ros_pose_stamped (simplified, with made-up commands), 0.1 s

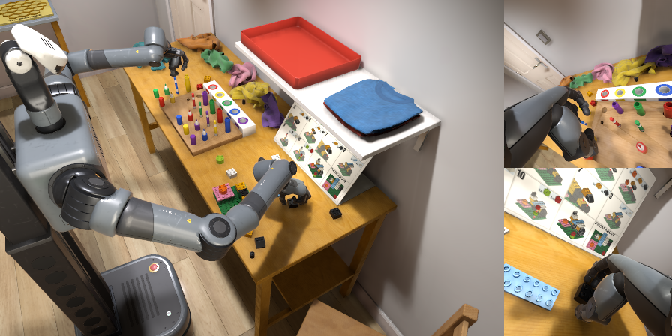R 684 -154 23, 1 1 -100, 97 -25 1, 44, tips 17 16 124, 26 77 125, 6 77 124, -13 40 67. L 497 499 234, -1 0 -100, -70 -72 1, 13, tips 17 -26 107, 26 -67 109, 6 -44 75, -13 -40 67. Base. Camera 194 -824 1045, 30 62 -72, 90 -43 1
right_pose: {position: {x: 0.6841, y: -0.1541, z: 0.0229}, orientation: {x: -0.791, y: -0.612, z: -0.004, w: 0.000}}
right_gripper: {position: 0.0444}
right_thumb: {thumb_x: 0.0167, thumb_y: 0.0161, thumb_z: 0.1235}
right_index: {index_x: 0.0263, index_y: 0.0773, index_z: 0.1246}
right_middle: {middle_x: 0.0056, middle_y: 0.0768, middle_z: 0.1243}
right_ring: {ring_x: -0.0131, ring_y: 0.0404, ring_z: 0.0667}
left_pose: {position: {x: 0.4967, y: 0.4995, z: 0.2341}, orientation: {x: 0.927, y: -0.376, z: -0.003, w: 0.002}}
left_gripper: {position: 0.0127}
left_thumb: {thumb_x: 0.0170, thumb_y: -0.0260, thumb_z: 0.1073}
left_index: {index_x: 0.0258, index_y: -0.0667, index_z: 0.1088}
left_middle: {middle_x: 0.0056, middle_y: -0.0436, middle_z: 0.0746}
left_ring: {ring_x: -0.0131, ring_y: -0.0403, ring_z: 0.0668}
base: {forward: 0.0000, left: 0.0000, turn_left: 0.000}

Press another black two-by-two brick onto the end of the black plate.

right_pose: {position: {x: 0.6841, y: -0.1548, z: 0.0227}, orientation: {x: -0.791, y: -0.612, z: -0.004, w: 0.000}}
right_gripper: {position: 0.0449}
right_thumb: {thumb_x: 0.0168, thumb_y: 0.0160, thumb_z: 0.1235}
right_index: {index_x: 0.0266, index_y: 0.0764, index_z: 0.1247}
right_middle: {middle_x: 0.0056, middle_y: 0.0764, middle_z: 0.1243}
left_pose: {position: {x: 0.4967, y: 0.4992, z: 0.2343}, orientation: {x: 0.927, y: -0.376, z: -0.003, w: 0.002}}
left_gripper: {position: 0.0125}
left_thumb: {thumb_x: 0.0171, thumb_y: -0.0262, thumb_z: 0.1074}
left_index: {index_x: 0.0254, index_y: -0.0662, index_z: 0.1087}
left_middle: {middle_x: 0.0056, middle_y: -0.0436, middle_z: 0.0742}
left_ring: {ring_x: -0.0132, ring_y: -0.0404, ring_z: 0.0662}
